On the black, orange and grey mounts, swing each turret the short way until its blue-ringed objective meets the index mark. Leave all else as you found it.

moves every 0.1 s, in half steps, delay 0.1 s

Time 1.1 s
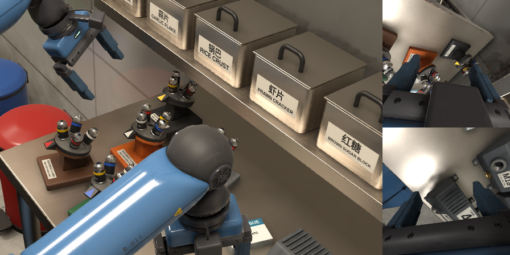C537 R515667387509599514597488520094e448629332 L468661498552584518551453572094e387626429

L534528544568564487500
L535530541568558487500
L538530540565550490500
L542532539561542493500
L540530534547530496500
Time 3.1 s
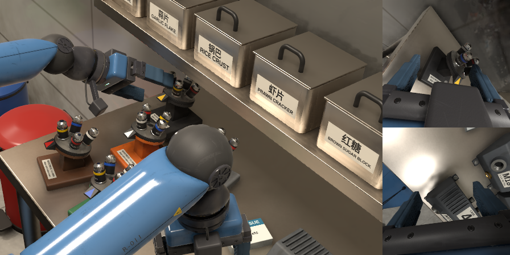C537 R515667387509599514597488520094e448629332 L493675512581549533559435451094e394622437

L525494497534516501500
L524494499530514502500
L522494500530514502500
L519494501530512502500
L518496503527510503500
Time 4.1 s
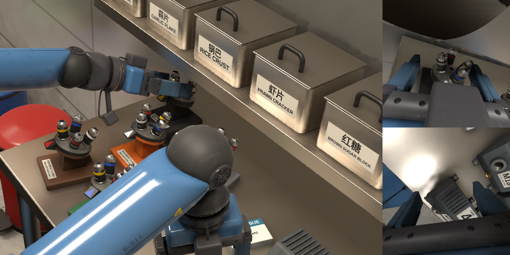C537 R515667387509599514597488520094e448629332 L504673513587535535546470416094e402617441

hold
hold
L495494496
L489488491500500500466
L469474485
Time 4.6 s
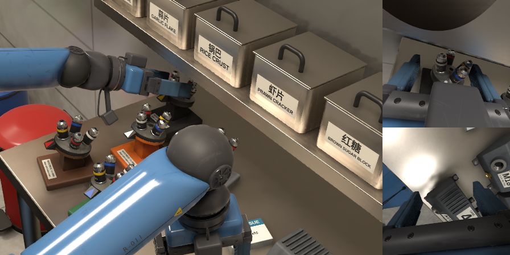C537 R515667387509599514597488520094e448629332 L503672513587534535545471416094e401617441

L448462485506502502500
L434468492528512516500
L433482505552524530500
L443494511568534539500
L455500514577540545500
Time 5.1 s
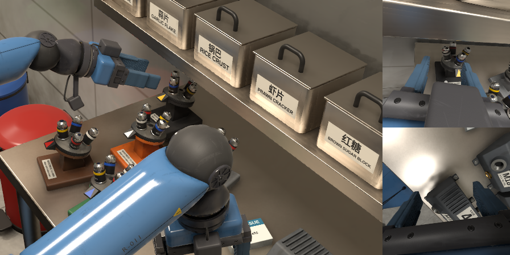C537 R515667387509599514597488520094e448629332 L488665511585539534536502407060e389625431

L462504512578544546500
L469508507577546545500
L493516497575546544500
L520520489571546543500
L531520489552536532500
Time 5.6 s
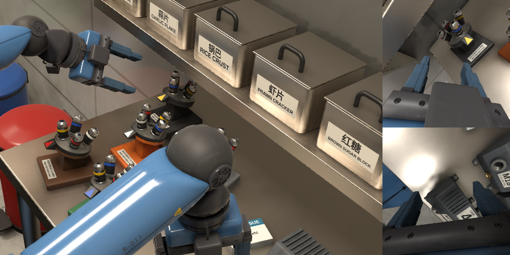C537 R515667387509599514597488520094e448629332 L482668512579552532482570431060e386626431

L527514492531524519500
L516508494516512509500
hold
R498498499
hold
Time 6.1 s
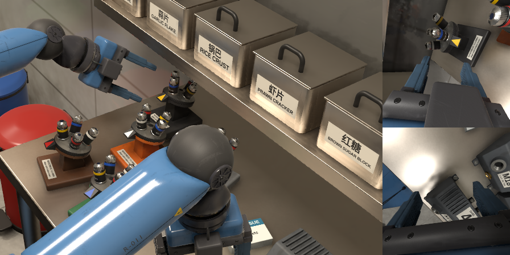C537 R515667387509599514597488520094e448629332 L486671511577556531462579452060e390624432

L500500500
hold
L506502500
L518508499
L529514497
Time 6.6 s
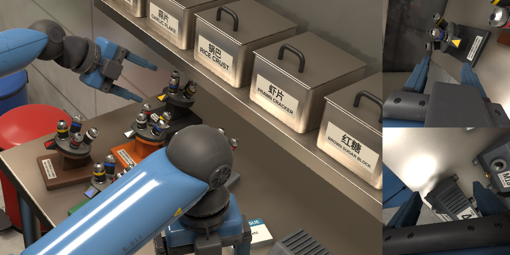C537 R515667387509599514597488520094e448629332 L487671511577555531463579452060e390624433

L538520496
L537516500
L526512504
L515508506
L507502505
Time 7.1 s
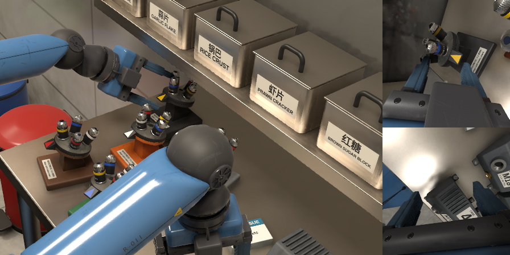C537 R515667387509599514597488520094e448629332 L496676511577555531463579452060e397621437

hold
L502500501
hold
hold
hold
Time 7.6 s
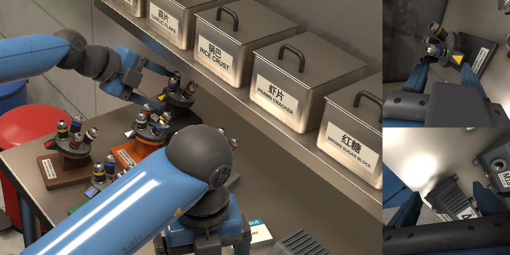C537 R515667387509599514597488520094e448629332 L496676512577555531463579452060e398620438

hold
L500496496
L499492493
L500492489
L504492486
L505494489
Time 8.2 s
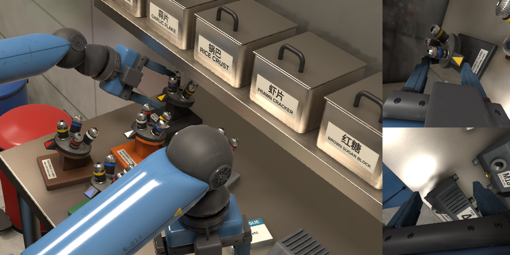C537 R515667387509599514597488519094e448629332 L497675510577555531463579452060e397621437

L503496493
hold
hold
hold
L493498501
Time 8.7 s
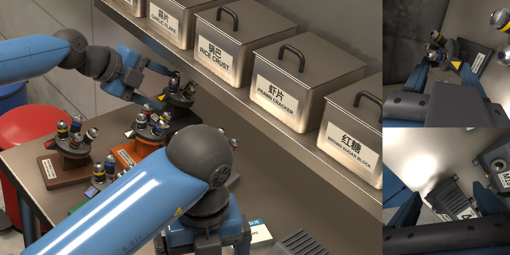C537 R515667387509599514597488520094e448629332 L497674508577555531463579452060e397621436

L482492501
L464476492
L447460476499500502460
L442454448492496503460
L444456422482490506460
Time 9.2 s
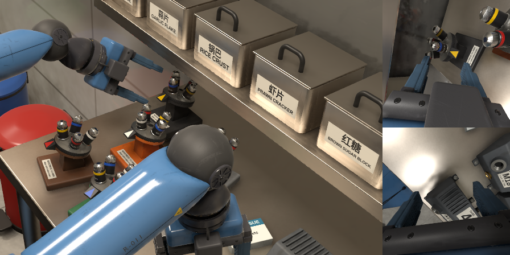C537 R515667387509599514597488520094e448629332 L487666503576557531462577449060e387626427

L456466414467478512500
L467476417454464518460
L477482419447452523467
L488486419445446527500
L515490422447440528500
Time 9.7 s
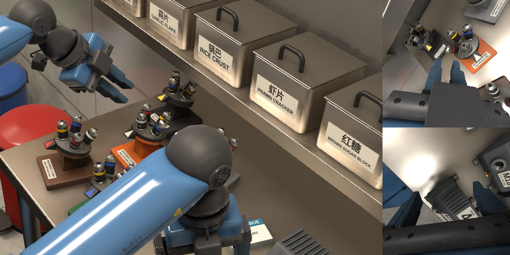C537 R515667387509599514597488520094e448629332 L478660482557578526474548416020e382629418

L538496425453438530500
L544506442467454523500
L539510464481472514500
L522508483492488508500
hold
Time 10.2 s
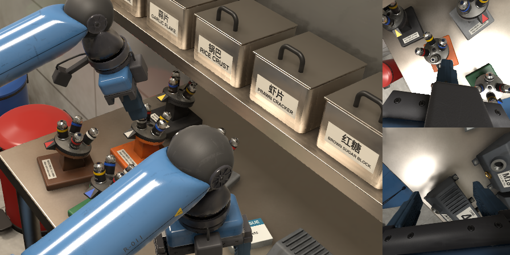C537 R515667387509599514597488520094e448629332 L487661467531593518507517402000e399624422

L499500497
L499498497498500499500
hold
L502502501
L505514504
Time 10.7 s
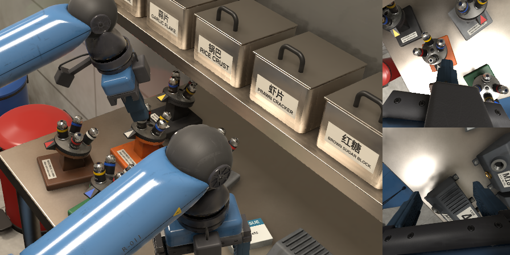C537 R515667387509599514597488520094e448629332 L487661467531593518508516402000e399624422

L508524506
L511530511
L508530516502502501500
L496516520506516502500
L483502521509530504500
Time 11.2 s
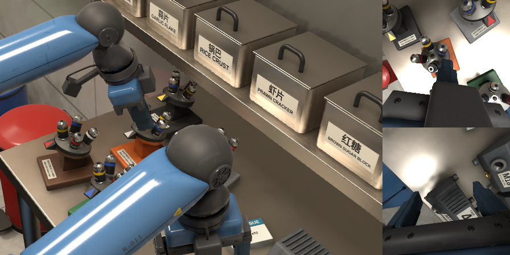C537 R515667387509599514597488520094e448629332 L489668470531594518505517402000e401623423

L477498523512538507500
L478498528514542508500
L483498530516542509500
L490502530516542509500
L494504530514542508500
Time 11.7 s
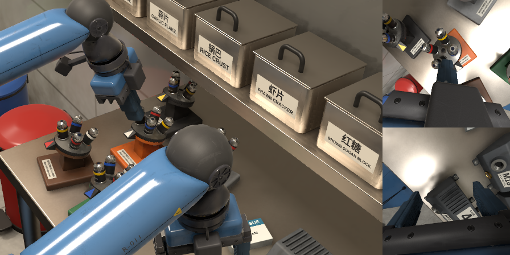C537 R515667387509599514597488520094e448629332 L484668478531594518463529411000e398623426

L497504529513540505500
L498504525511532505500
L501504518508524506500
L502502512507516503500
L500500506504508502500
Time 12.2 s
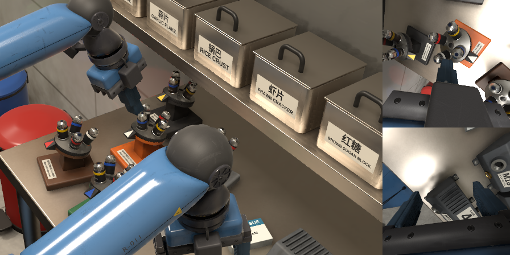C537 R515667387509599514597488520094e448629332 L484669483531594517440533427000e400622428

L499500502
hold
hold
L497494497
L492486492500500500540
L484468487501502498540
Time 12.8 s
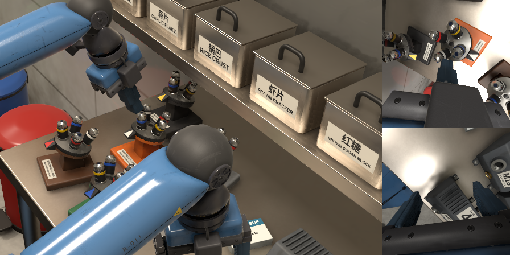C537 R515667387509599514597488520094e448629332 L483668483531594518438534429000e400622429

L476450479501502498540
L462446456502504496540
L457450432502508494540
L477466421503512493540
L510484424504512491540
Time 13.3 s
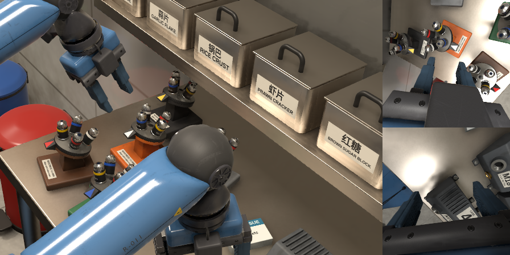C537 R515667387509599514597488520094e448629332 L475655471535592518436538433049e391626422

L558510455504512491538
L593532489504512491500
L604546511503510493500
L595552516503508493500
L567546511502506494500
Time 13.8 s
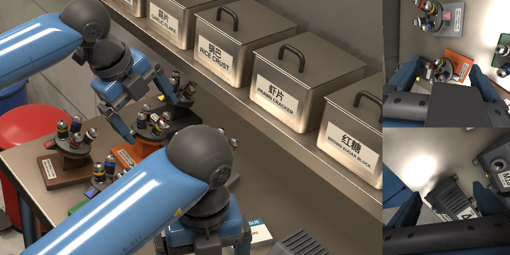C537 R515667387509599514597488520094e448629332 L495662465544588517433545441094e396625421

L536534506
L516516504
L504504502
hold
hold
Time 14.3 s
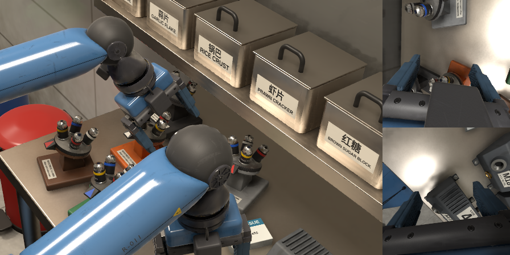C537 R515667387509599514597488520094e447629332 L502668467546587517433547443094e403622423

L492492488502498496466
L485480474504494491500
L498472458507486483500
L522472453511480479500
L558492476513478475500
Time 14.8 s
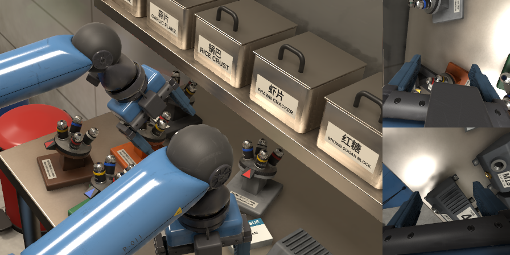C537 R515667387509599514597488520094e448629332 L502664460552582524442555440085e397625419

L583518504512480477500
L571528517507486483500
L544526514
L518514510
L503502503501500498500
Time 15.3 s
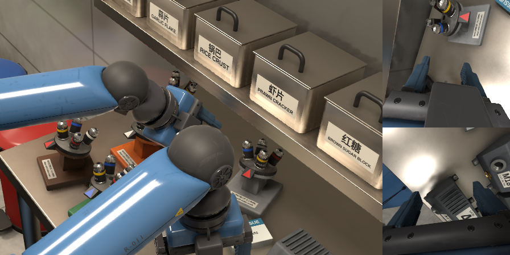C537 R515667387509599514597488520094e448629332 L518668461559572537458566438060e405622417

hold
hold
L503502503510510502500
L507504505524524506500
L510504506541538511500
